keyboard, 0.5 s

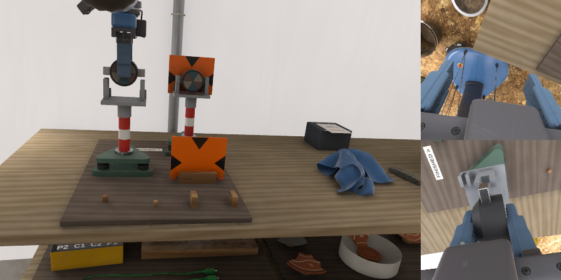R -190 92 774, 0 100 -1, 17 -1 -99, 40. L -423 123 534, 0 100 0, 92 0 38, 94. Base. Camera 348, 2 30 95, 100 -8 0

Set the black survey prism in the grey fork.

R> d1 f8 q1 x8
